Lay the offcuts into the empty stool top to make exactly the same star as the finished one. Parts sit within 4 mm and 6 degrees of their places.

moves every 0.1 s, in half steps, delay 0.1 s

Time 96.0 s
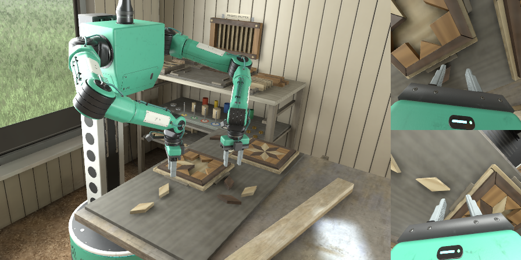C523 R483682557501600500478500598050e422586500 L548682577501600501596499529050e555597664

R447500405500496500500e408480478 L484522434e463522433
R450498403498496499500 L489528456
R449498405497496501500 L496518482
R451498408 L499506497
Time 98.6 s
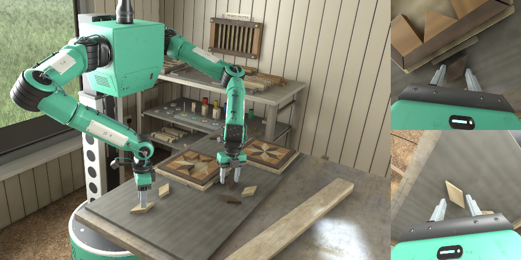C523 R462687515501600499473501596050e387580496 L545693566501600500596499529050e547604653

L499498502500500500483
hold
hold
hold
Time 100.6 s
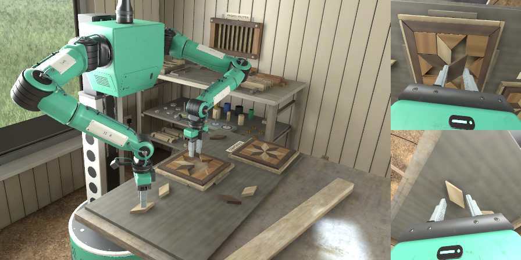C523 R462687515501600499473501596050e387581496 L506681603501600500562499579037e557601676

L472520527500484500500
L487520515
L494516506
L499508502
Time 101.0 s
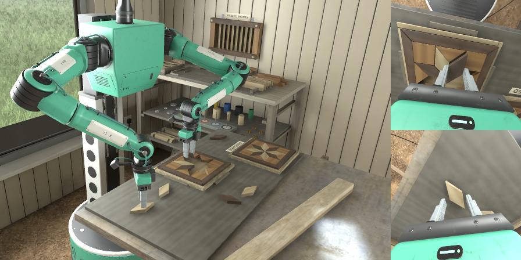C523 R462687515501600499473501596050e387580496 L502685606501600501556499583037e556605677

L499502502
hold
hold
L499502502
L499506502
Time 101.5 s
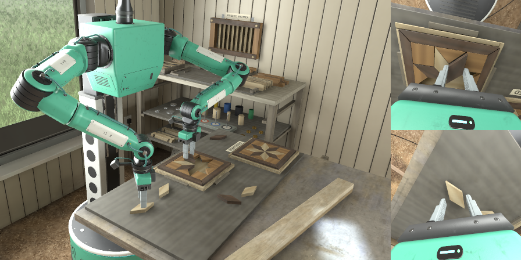C523 R462687515501600499473501596050e387580496 L502686606501600500556499583037e556606677

L499510502
R499500504 L499510502
R499510504 L499510502
R499522502 L499510502
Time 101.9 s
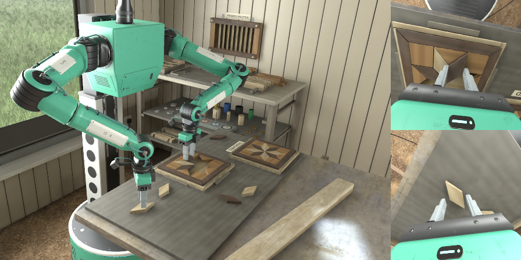C523 R462687516501600499473501596050e387581496 L503688606501600500556499583037e555607677

R499524502
R499518502 L499502502
hold
R499500504
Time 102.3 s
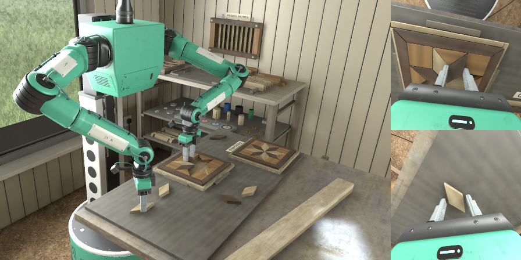C523 R462692515501600499473501596050e389583496 L503690606501600500556499583037e555608677

R499498504500500500483 L499498502500500500510
L499498502500500500507
hold
hold
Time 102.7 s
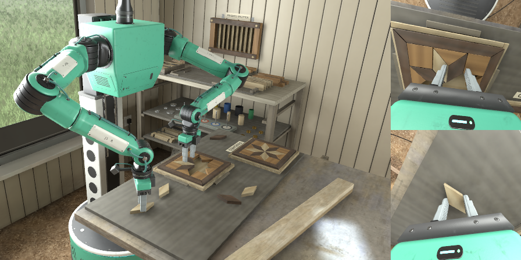C523 R462692516501600499473501596038e389583496 L502690606501600501556499583044e555608677

hold
R499498502500500500494
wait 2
R499474502 L499490502
R503452505 L502478507498498499506
R510442520500496500500 L509470524498496499500
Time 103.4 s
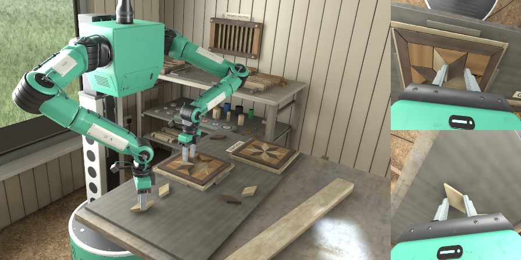C523 R462687516501600500473501596037e386581496 L503687606501600500556499583050e556607677

R522446543499494502500e520480498 L521470545500494500500e518476546
R538460570500490500500e554488497 L534478568499490502500e520472572
R550482590500488500500e578500499 L544490584499488502500
R553494600500486500500e594512504 L546496591500486500500
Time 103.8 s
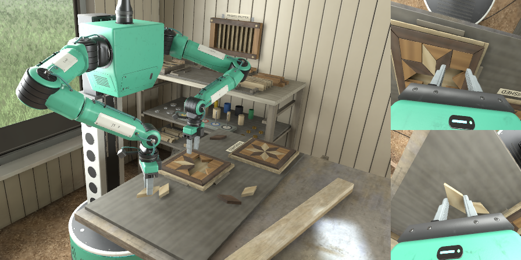C523 R470680529501600500466501594037e396579496 L509683619500600500550500587050e560602693

R553498602500482500500e601512508 L546498591500482500500
R553498602500478500500 L546498591500478500500
R553498600500476500500 L546498591502476501500
R553498600500474500500 L546498591503476499500
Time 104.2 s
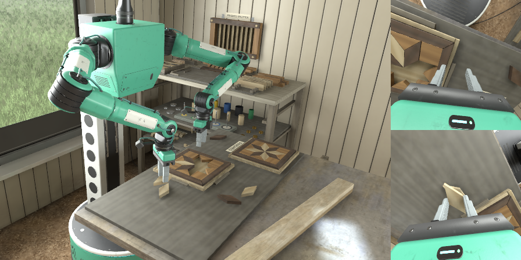C523 R481679551500600499452501588037e417582498 L519683639500600500536500593050e559598717

R553500602503472499500e606512535 L546500591501474498500e480472605
R551498599501470498500 L546500591500474500500
R552498597501470498500 L546500589500474500500
R553498600500472500500 L546498591500476500500
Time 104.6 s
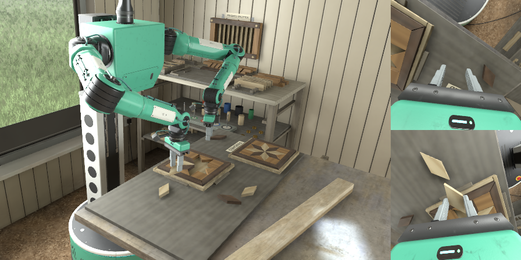C523 R493680572501600500435501576037e439585507 L529683658501600500518500598050e553592740

R553498600500474500500e599514563 L544498590500480500500
R553498600500478500500e592510564 L542502583500484500500
R554498598501480498500e586514571 L537508573502488501500
R548502590501484498500e574516569 L526518555503490499500
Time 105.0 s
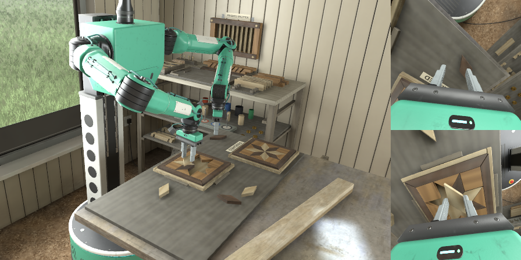C523 R505679594500600500423500563037e460588521 L538684676500600500505500600050e543587759

R542506577501486498500e563516565 L518524535501492498500
R531512559503488499500 L507516517
R520518540503492499500 L501504504
R508520520
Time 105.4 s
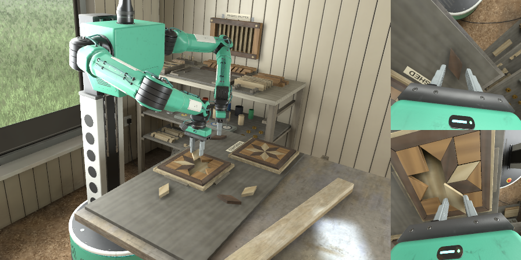C523 R512682607501600501417500556037e469591532 L541688681500600500502500600050e541587762

R500518506500498500500
hold
hold
R498498499
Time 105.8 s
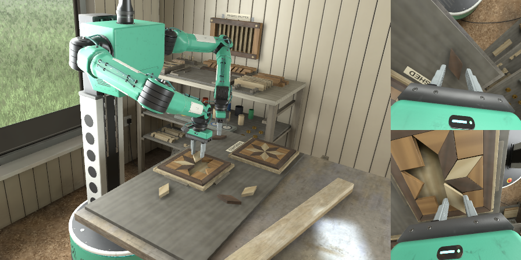C523 R512685608500600500417500556037e470593534 L541688681501600500502500600050e541587762

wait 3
R494498498 L497498497
R495498496 L495498496
hold
hold
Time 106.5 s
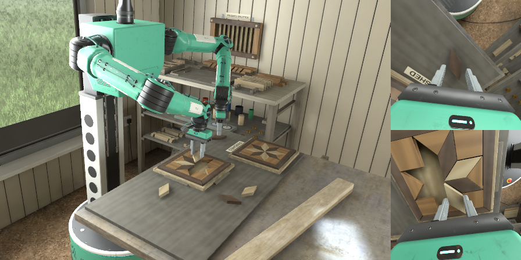C523 R512685608500600501417500556037e470593533 L540688681501600500502500600050e541587761

L498498499
hold
R496500499
R496504501
R497508501
R497510501
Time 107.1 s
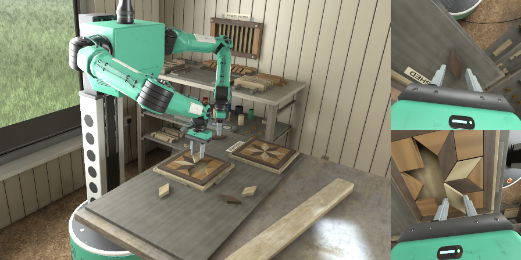C523 R512686608500600500417500556037e470594533 L541688681501600500502500600050e541587761

R498510499 L498502499
R498510499 L498516499
R498508499 L496526499
R496506499 L498524499
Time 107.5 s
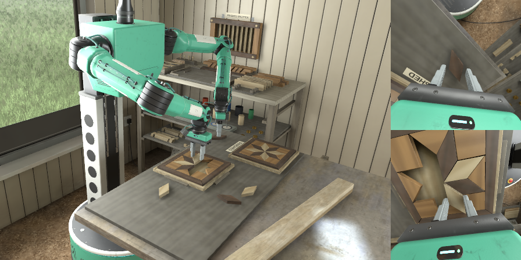C523 R512688608500600501417500556037e470595534 L540691681501600500502500600050e542588760

L497514501
L497506501500498500500
hold
hold
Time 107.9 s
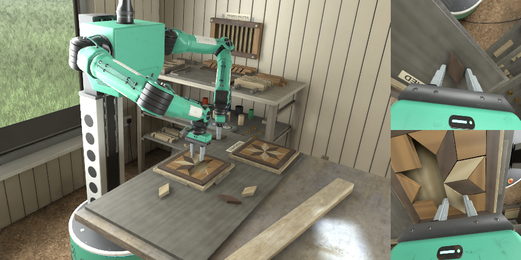C523 R512689608500600501417500556037e470596534 L541693681500600500501500600050e542589759

R498498499500500500510 L498496499500500500483
R498498499500500500507
hold
hold
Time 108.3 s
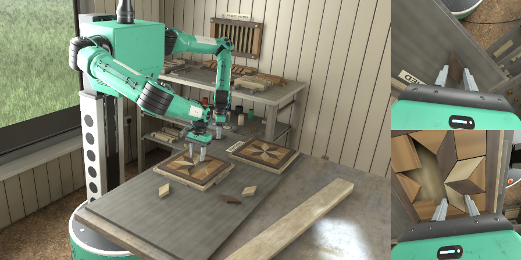C523 R512689608500600500417500556044e470596534 L540693681500600500501500600037e542589759

hold
L496498499500500500494
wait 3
R497488501 L498476499
R497478497500500500506 L499452497
R485470476498494499500 L494444485e501482503
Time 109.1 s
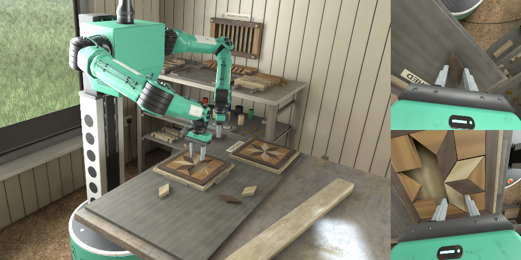C523 R512687608500600500417500556050e470594533 L540688680500600500501500600037e541587761

R472468451500488500500 L489448465501498498500e517488480
R458478423501482498500e451462439 L480464434
R449490407500476500500 L474480413500496500500
R446498402500472500500 L473492405500494500500
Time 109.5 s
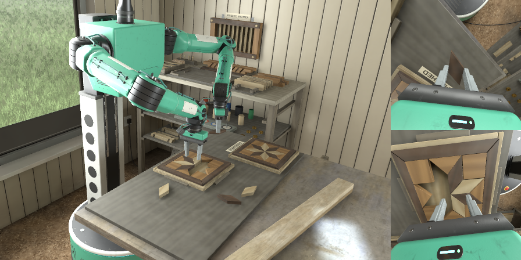C523 R504682593501600500410501545050e460587521 L537681668501600500499500600037e548588752

R446498402500468500500 L472496402500494500500
R444498401500464500500 L472498402500492500500
R444498403500464500500e420468448 L471498404500492500500e535526394
R444498401500464500500e418466454 L472498402498490499500e530520392
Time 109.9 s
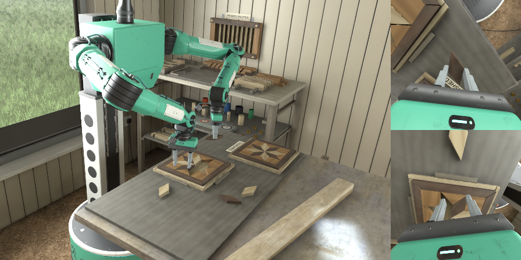C523 R493682572501600500402501521050e442581508 L532680647501600501494499600037e557594730

R446500402499466502500e417468458 L472498402498490499500
R449502407500470500500e407496463 L472498402498490499500
R454506417498474499500e409514470 L473498405500492500500
R462518437498480499500 L472498402500492500500
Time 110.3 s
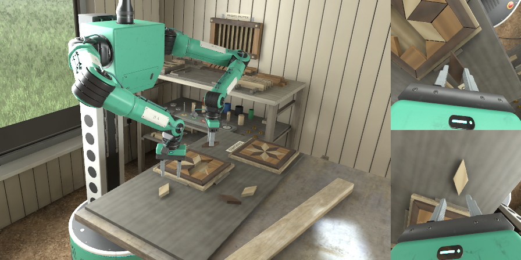C523 R482683552501600500400501498050e422579500 L526680626501600500486500599037e560598707

R474526458500484500500 L472500406498494499500
R487518481 L477502417498494499500
R497504495 L479504430
L484512448500496500500
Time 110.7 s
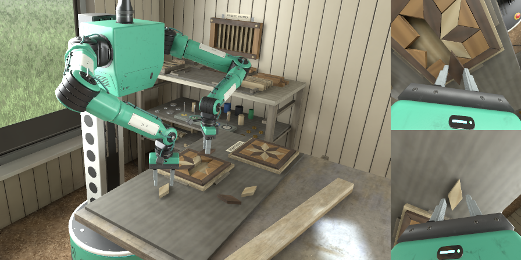C523 R479687546501600500400501491050e417580498 L521681607501600500482500598037e559603688

L490518465
L495518484498498499500
L497516497
L499510504
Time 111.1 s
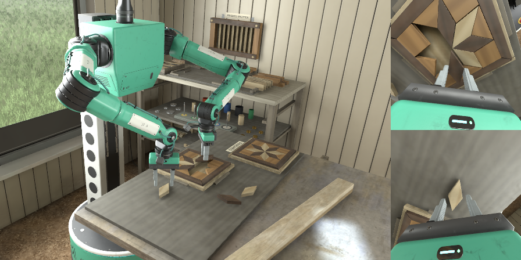C523 R479687546501600500400501491050e417580498 L520685602501600500481500598037e557606683

hold
hold
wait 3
R501498504 L501498504
hold
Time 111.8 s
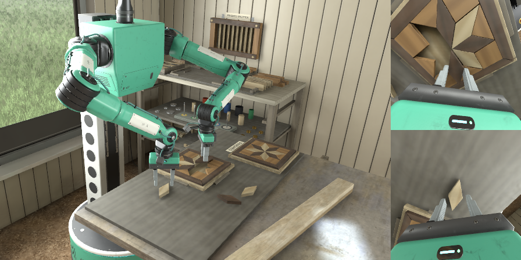C523 R479687546501600500400501491050e417580499 L520686602501600500481500598037e557606684

L501498503
R499498502
hold
hold
L499502502
